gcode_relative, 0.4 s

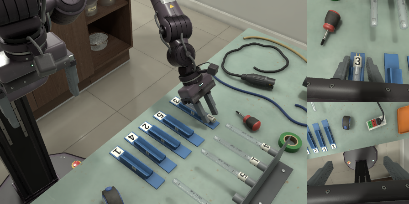R 376 10 338, 0 0 -100, 0 -100 0, 110. L 429 458 31, 61 7 -79, 11 -99 0, 36. Camera 810 -111 748, -53 47 -71, 66 75 0

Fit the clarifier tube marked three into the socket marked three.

T2 G91 G1 X0.3 Y0.3 Z-0.3 A0.0 B0.0 C0.0 S21.1
